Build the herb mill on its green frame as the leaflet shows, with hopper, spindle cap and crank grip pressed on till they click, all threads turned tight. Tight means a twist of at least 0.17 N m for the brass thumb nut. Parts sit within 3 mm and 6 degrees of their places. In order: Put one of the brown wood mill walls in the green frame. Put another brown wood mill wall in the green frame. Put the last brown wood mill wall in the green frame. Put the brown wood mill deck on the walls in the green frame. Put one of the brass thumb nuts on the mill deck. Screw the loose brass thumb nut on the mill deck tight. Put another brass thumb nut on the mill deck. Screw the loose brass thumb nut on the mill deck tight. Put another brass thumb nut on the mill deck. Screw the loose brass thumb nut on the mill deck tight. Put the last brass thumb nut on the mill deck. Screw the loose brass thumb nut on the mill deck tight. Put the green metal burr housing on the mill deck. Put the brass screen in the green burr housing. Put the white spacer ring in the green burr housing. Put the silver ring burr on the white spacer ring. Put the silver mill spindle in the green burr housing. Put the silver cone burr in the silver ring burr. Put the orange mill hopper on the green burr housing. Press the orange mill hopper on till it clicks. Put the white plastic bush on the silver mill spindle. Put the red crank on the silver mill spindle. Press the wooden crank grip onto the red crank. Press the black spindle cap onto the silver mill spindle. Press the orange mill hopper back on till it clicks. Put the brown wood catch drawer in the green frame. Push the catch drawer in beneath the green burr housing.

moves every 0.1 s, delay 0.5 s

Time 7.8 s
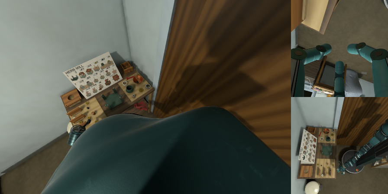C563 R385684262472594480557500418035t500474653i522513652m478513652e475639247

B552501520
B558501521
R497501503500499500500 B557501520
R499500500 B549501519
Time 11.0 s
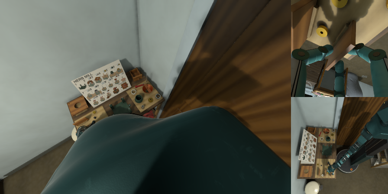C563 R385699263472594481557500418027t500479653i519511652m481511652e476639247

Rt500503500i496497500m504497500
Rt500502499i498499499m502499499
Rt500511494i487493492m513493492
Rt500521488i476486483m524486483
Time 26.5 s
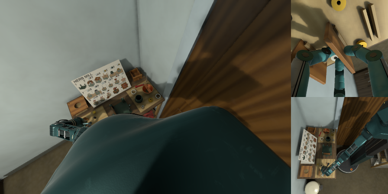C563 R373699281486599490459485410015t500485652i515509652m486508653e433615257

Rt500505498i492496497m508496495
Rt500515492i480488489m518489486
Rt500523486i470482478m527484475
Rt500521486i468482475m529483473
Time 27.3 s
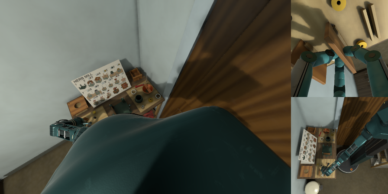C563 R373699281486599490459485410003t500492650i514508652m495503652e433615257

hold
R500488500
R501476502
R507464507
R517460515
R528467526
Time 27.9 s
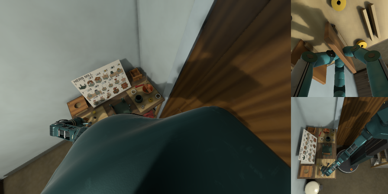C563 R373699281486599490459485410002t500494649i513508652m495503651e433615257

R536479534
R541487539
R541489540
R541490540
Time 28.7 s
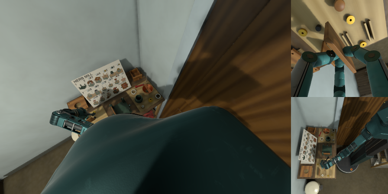C563 R387681294486598490459485410002t500494649i513508652m495503651e449627261

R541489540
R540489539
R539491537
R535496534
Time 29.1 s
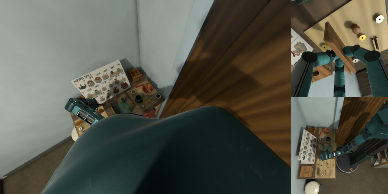C563 R404676310486598490459485410002t500494649i513508652m495503651e459631266

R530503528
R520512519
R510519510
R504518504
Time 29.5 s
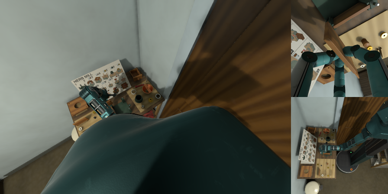C563 R422671328486598490459485410002t500494649i513508652m495503651e467631273

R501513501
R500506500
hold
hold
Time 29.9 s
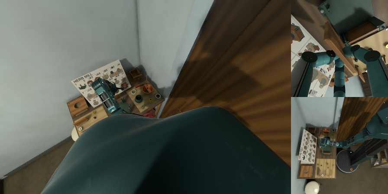C563 R432673338486598490459484410002t500494649i513508652m495503651e470631276

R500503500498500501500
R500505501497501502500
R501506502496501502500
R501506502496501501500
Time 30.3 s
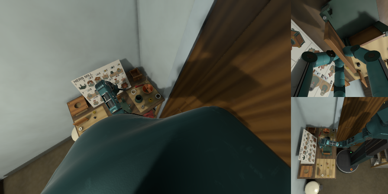C563 R433679339486598490459485410002t500494649i513508652m495503651e471631276

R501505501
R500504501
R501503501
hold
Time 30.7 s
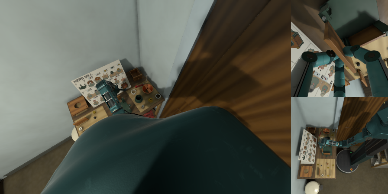C563 R433680340484598487458481411002t500494649i513508652m495503651e471631277

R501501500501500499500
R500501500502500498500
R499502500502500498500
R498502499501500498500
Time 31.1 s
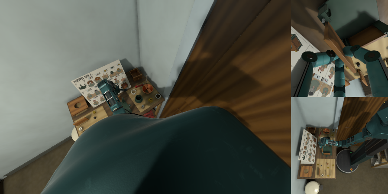C563 R434682340484597484458479412002t500494649i513508652m495503651e471630278

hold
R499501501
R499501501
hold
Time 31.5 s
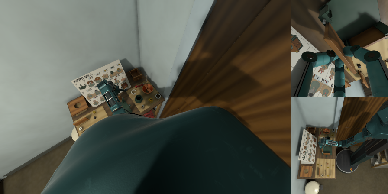C563 R434683340485598486458481411002t500494649i513508652m495503651e471630278

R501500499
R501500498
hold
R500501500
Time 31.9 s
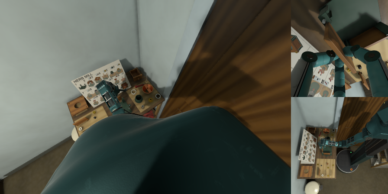C563 R433683340487598486457482411002t500494649i513508652m495503651e470630278

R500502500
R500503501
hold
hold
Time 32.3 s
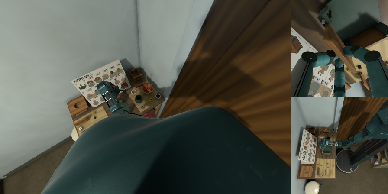C563 R433684340487598487457482411002t500494649i513508652m495503651e470631277

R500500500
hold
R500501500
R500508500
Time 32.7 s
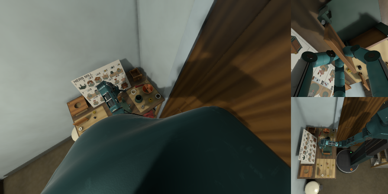C563 R433685340487598486457482411002t500494649i513508652m495503651e470630277

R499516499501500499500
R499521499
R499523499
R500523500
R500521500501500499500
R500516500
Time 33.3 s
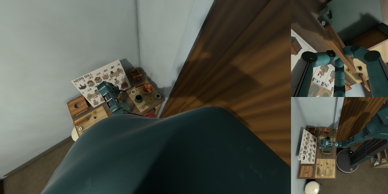C563 R433687340487598486457482411002t500494649i513508652m495503651e470631277

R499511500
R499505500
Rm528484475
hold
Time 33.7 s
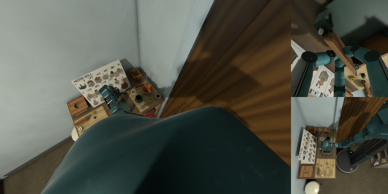C563 R433696340488598487457483411002t500494649i513508652m495503651e470631277

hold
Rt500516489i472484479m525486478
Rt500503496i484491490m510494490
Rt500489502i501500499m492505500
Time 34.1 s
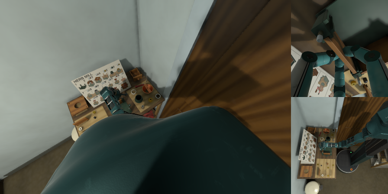C563 R433700340488599488457484411002t500494649i513508652m495503651e469630278

Rt500484504i507504501m485509502
R500501500t500484504i507504501m484509502
Rt500491502i506504501m489506502
Rt500498500i502501500m496502500
Rm500500501
Rm501499500
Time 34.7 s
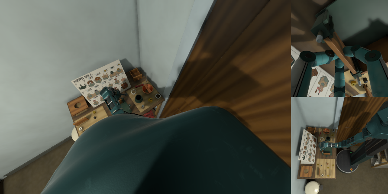C563 R433700340489599488457484411010t500487650i515508651m492505650e469630277

hold
hold
hold
R500489500t500497500i502501500m498501500
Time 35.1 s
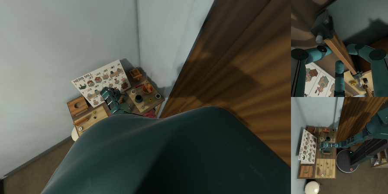C563 R433700340488599488457484411032t500476652i521512652m479512653e469630277

R499476499
R495463497500498501500t500498500m498501500
R489460492500495501500
R476468484501490501500
R464482477502485501500
R457493472502482502500
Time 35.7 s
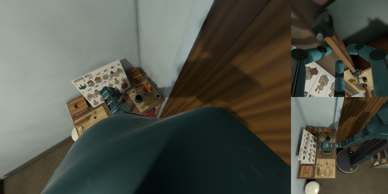C563 R433697340488599488457484411033t500475652i521512652m479512652e470630277

R456498472502481503500
R456500472503481503500
R457500472503481503500
R457500472503481503500
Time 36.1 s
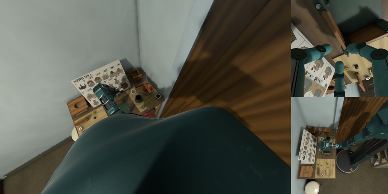C563 R426683335488599489466485407036t500473652i523513652m478513652e468631275

R457500472502481503500
R456500472502482503500
R456499472503482503500
R456499472503481503500
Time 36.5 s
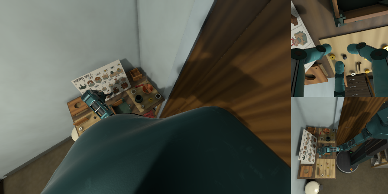C563 R406682322488599490496489401036t500473652i523513652m478513652e463631269

R457500472502481503500
R457500473502482503500
R459500474503483503500
R464503477502485503500
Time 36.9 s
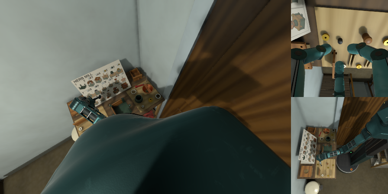C563 R388682311487599490522493403036t500473652i523513652m478513652e456629266

R472507481502488503500
R483511489501492502500
R493512495
R499509499
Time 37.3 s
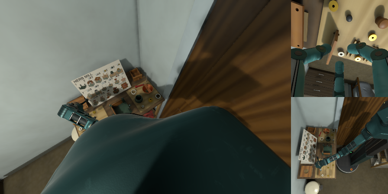C563 R371682300487599490547497412036t500473652i523513652m478513652e447625263

hold
R500500501
hold
R500501501
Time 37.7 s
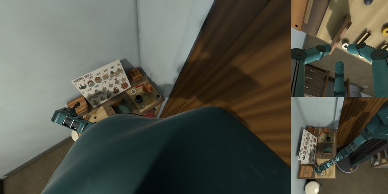C563 R363686294486599490557500418036t500473652i523513652m477513652e442622263

R500509501
R500518502
R500523502
R500522502
R500519501
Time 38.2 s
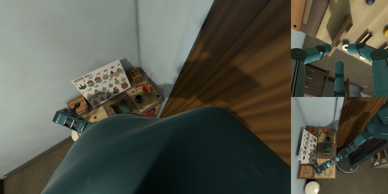C563 R362687294486598490557500418036t500473652i523513652m477513652e442622263

R500515500
R500509499
hold
hold
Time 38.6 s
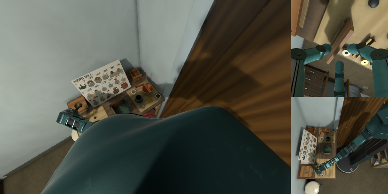C563 R363695295486598490557500418036t500473652i523513652m477513652e440619264

hold
Rt500505500i496498500m504498500
hold
Rt500505500i496498500m504498500
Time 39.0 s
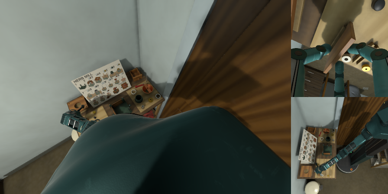C563 R362699295486598490557500418036t500473652i523513652m477513652e438618265

Rt500505500i496498500m504498500
Rt500505500i496498500m504498500
Rt500505500i496498500m504498500
Rt500505500i496498500m504497500
Rt500505500i496498500m504497500
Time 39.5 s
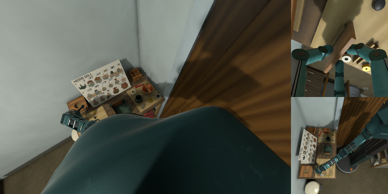C563 R362699295486598490557500418028t500478652i520511652m480511652e438618265

Rt500503500i496498500m505497500
Rt500499500i500500499m505497500
Ri501500499m506497499
Rt500507497i494496497m507496496
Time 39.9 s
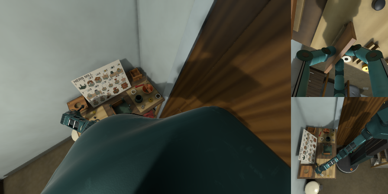C563 R362699295486598490557500418018t500484652i515509652m485509653e438618265

Rt500519491i481489490m517490488
Rt500527484i472484480m526485479
Rt500529482i474485480m527484477
Rt500530481i477486482m524485480
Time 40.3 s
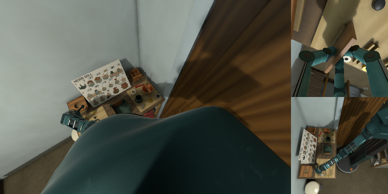C563 R362699295486598490557500418013t500484653i513508652m489506653e438618265

Rt500529482i478486482m523485480
Ri478486482m523485480
Ri479486482m522485481
R500494501i479485482m522484481
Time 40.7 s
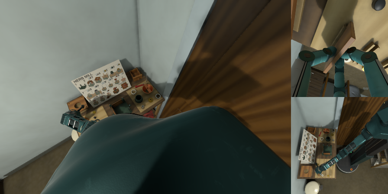C563 R362700295486598490557500418003t500485653i506504649m494503650e438618265

R500483501i479485482m522484481
R507475503500503500500i479485482m522484481
R519471507500508500500i479484482m521483481
R530475511500514500500t500529481i480484482m521483481
R537481514500518500500i480484482m521483481
R539487516500519499500i480483482m520482481
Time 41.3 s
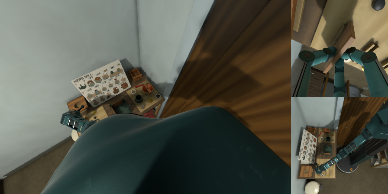C563 R362698295486598490557500418003t500485653i506504649m494503650e440619264

R540489517500519499500i480483482m520482482
R539490517500519499500i481483482m520482482
R540490516499520499500t500530481i481483482m519482482
R540490516500520499500i481483483m519482483
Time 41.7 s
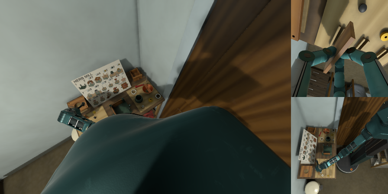C563 R371687298484598492546501411003t500485653i506504649m494503650e450627262

R540490516500519500500i481483483m519482483
R540489517500519499500i482483483m518481483
R539489517500520499500i482482483m518481483
R539489517500520499500t500530480i482482483m518481483
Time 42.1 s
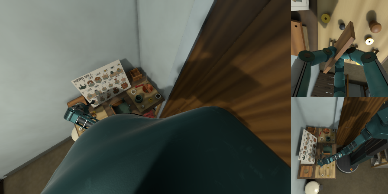C563 R387683305483598497520500402003t500485653i506504649m494503650e460632260

R539490516500519500500i482482483m517481483
R539489516500519500500i483482483m517481483
R539489516500519499500i483482484m517481484
R539489516500519499500i483482484m516481484
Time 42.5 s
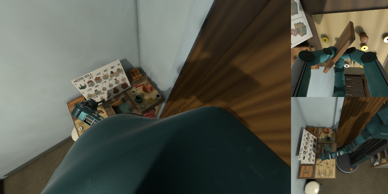C563 R403678312482598501492500400003t500485653i506504649m494503650e467635260

R539489516500519499500i483482484m516481484
R539489516500520499500t500531480i484482484m516481484
R539489516500520499500i484482485m515480485
R538491516500519500500i484482485m515480485
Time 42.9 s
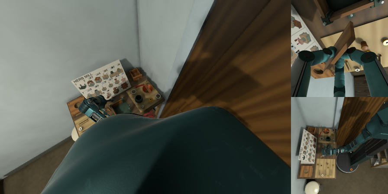C563 R419674319483598506465500406003t500485653i506504649m494503650e473637260

R538494516500518500500i484481484m515480485
R535502514500517499500t500531479i485481484m514480485
R529513512500514499500i485481485m514480485
R520522508500510499500i485481485m514480486
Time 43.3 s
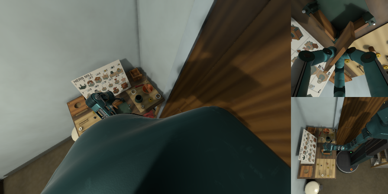C563 R433670324485598510444500417003t500485653i506504649m494503650e475637261

R511524505500506500500i486481485m513480486
R504521502i486481485m513480486
R501515500i486481485m513480486
R500509499i486481486m512480487
